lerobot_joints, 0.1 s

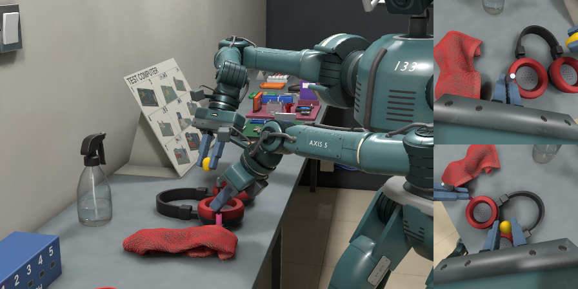R joints 99 67 -99 129 -106 65 -140, 435 -208 109, 43 21 -88, 44 -90 0, 22. L joints 81 24 -92 102 66 -48 23, 485 -71 65, 32 -57 -75, -87 -49 -1, 4. Torso joints 330. Base. Camera 1077 974 510, -47 -84 -26, -87 49 -1
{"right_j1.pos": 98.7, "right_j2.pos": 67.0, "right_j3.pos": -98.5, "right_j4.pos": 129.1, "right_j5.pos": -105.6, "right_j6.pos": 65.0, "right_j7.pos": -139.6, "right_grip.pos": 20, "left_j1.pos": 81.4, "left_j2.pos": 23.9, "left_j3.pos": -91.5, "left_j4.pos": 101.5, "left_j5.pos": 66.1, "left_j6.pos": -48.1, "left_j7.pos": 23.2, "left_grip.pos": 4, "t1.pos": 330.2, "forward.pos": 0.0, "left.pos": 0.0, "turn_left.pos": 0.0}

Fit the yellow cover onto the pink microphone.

{"right_j1.pos": 98.7, "right_j2.pos": 66.8, "right_j3.pos": -98.5, "right_j4.pos": 128.5, "right_j5.pos": -105.2, "right_j6.pos": 65.0, "right_j7.pos": -140.1, "right_grip.pos": 8, "left_j1.pos": 79.9, "left_j2.pos": 23.1, "left_j3.pos": -92.7, "left_j4.pos": 99.9, "left_j5.pos": 65.4, "left_j6.pos": -47.3, "left_j7.pos": 22.8, "left_grip.pos": 0, "t1.pos": 328.9, "forward.pos": 0.0, "left.pos": -0.1, "turn_left.pos": 0.0}
